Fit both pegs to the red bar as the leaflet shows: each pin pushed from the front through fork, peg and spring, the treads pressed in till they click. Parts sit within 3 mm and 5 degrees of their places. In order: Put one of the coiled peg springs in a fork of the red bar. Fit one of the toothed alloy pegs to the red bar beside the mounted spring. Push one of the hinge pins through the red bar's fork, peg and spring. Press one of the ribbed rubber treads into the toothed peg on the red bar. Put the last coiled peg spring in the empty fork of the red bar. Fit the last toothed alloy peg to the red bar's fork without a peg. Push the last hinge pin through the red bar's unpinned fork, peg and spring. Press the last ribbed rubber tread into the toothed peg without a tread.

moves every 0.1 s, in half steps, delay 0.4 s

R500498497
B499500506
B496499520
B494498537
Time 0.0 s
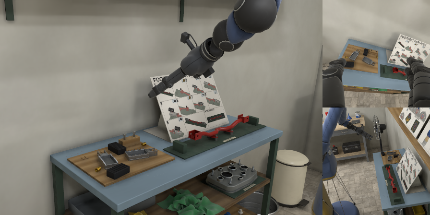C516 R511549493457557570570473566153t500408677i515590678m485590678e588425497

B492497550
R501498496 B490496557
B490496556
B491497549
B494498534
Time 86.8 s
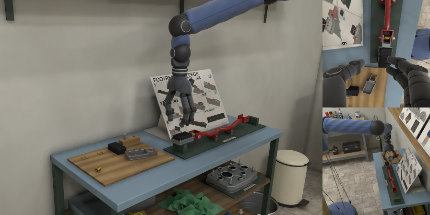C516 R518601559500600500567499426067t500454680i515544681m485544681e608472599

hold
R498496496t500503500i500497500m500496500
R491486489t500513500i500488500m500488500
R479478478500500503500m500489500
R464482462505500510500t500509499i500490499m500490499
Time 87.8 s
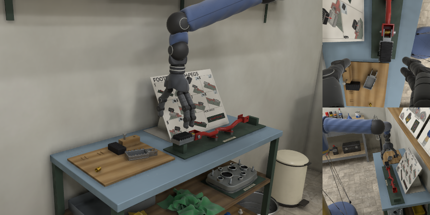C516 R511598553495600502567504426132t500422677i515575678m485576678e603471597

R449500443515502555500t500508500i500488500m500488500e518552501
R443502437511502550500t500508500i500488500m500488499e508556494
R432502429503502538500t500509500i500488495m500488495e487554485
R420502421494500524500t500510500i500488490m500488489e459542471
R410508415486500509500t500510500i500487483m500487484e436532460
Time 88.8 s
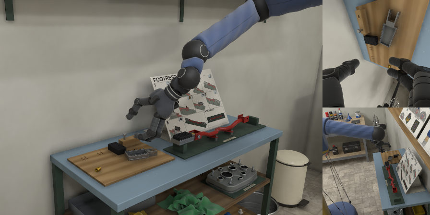C516 R476599520435574518541554427070t500446677i515538667m485537667e595491589

R467536465t500509494i500496500m500496500
R484528479t500507498
R494516492500500500500t500505500
Rt500506500
Rt500504499m500499499
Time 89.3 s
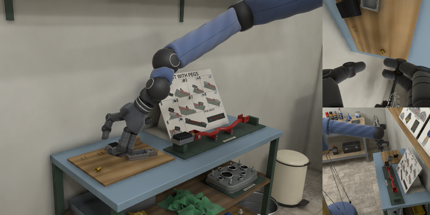C516 R454610499438578509543543421036t500467659i515525660m485524660e575501571

Rt500501500m500501500
Rt500501499i500498499m500499499
R496504499500500494500t500501500i500499500m500501500
R489510503497502486500i500500501
R482510505496502472500t500501501i500501501
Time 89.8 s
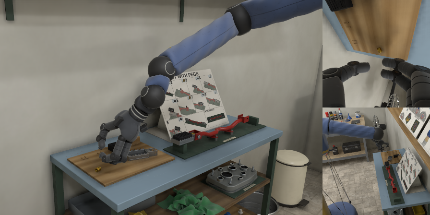C516 R453613498438578509543543421025t500475658i515522660m485522660e574503570

R480510504495500461500
R480510504492502452500
R482512505492502447500
R486512503493502448500
R490514502497502453500
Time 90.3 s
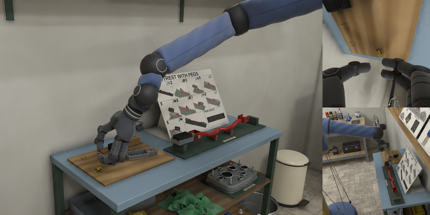C516 R450616499450586507548535420024t500476658i515522660m485522660e566502563

R493520499495502461500e418488376
R496530499498502476500e443498402
R499536499501502490500
R501534499
R501524499
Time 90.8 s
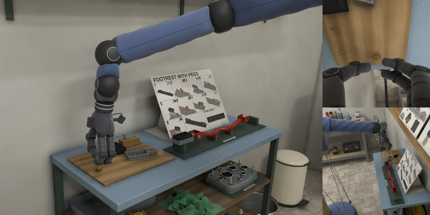C516 R447622501492600500556505417024t500477659i515522660m485522660e546499537

R503512497
hold
hold
hold
R501498499
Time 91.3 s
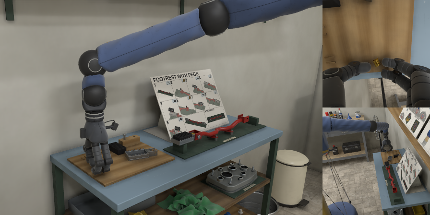C516 R446630501500600500556500417024t500477659i515522660m485522660e543502528

R501500499501498499500
R501502499501496499500
R501502496
R501500496500498500500
hold
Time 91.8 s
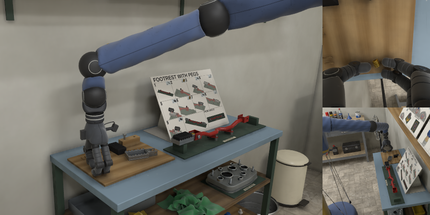C516 R446631501500600500556500417024t500477659i515522660m485522660e542502527

hold
Rt500501500i500499500
Rt500505500i500495500m500496501
hold
Rt500504500i500494500m500495500
Rt500503500i500494500m500494500
Rt500503500i500494500m500495500
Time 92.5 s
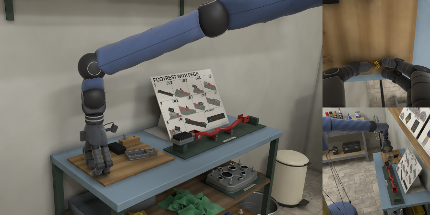C516 R446632501501600500558500418023t500477659i515522660m485522660e542503527

Rt500503500i500494500m500495500
Rt500499500i500500499m500495500
R503500497m500495499
Rm500495500
Rt500502499i500498499m500500499
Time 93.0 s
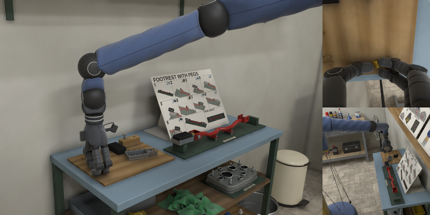C516 R446632501501600500558500418009t500483659i515513661m485515660e542502527

Rt500504498i500496499m500499499
Rt500506497i500494498m500498498
R501498499
Rt500505498
Ri500494498
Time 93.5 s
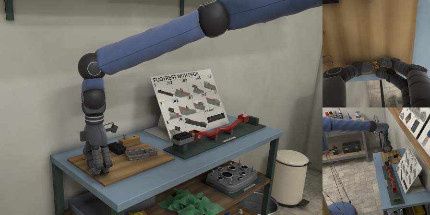C516 R446632501501600500558500418006t500483658i515513660m485509660e542503527

R503500497m500499500
hold
hold
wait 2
R501498499
hold
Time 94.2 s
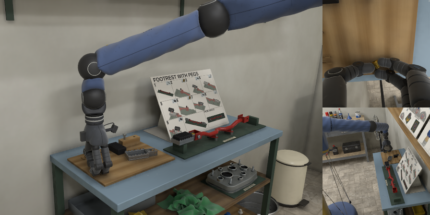C516 R446632501501600500558500418002t500485658i515512660m485507658e542503526

hold
R503478497
R504458498
R510434504502496507500t500504499i500493497m500499500
R519422509502494515500
R523424516504492525500
R528436514506492532500
R529442516506492535500
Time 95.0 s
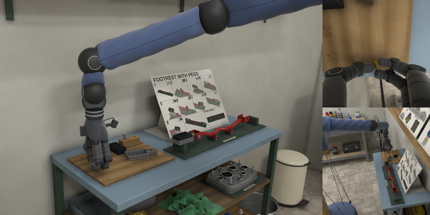C516 R447624501498600501559502419002t500485658i515512660m485506658e544498534

R538442521509490538500e581478601
R546444526512490543500t500505498i500492496m500499500e588464602
R561446537516488542500e593464596
R576448550518486533500e602470593
R589460563521484519500e598472582
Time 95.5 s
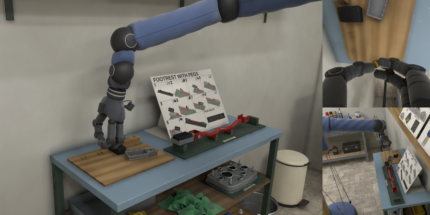C516 R454606507468594506561526425001t500485658i515512660m485506658e563489564

R597476572521482503500e588468567
R598490576521480495500e582464556
R598496576522482491500
R600500575522482488500
R600498575522480488500
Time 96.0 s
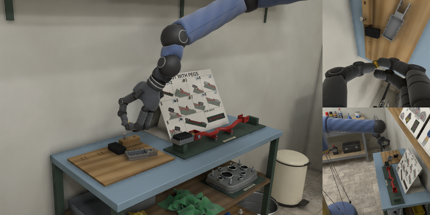C516 R475594522445582516561553441000t500486659i515512660m485505658e588479587

R598498576523480486500e580470538
R598498576523480486500e579468532
R598498573522480485500e585472532
R597498572523480483500e586480530
R595498574523480483500e588480526
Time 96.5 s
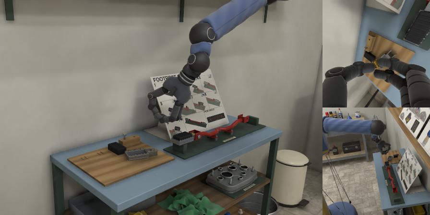C516 R500593542448583522574556463000t500486659i515512660m485505658e606472598

R595498574523480483500e590482520
R598498573522480482500e594482516
R598498573522480482500e598484514
R597498572520482481500e600490513
R597496572520482481500e602492510
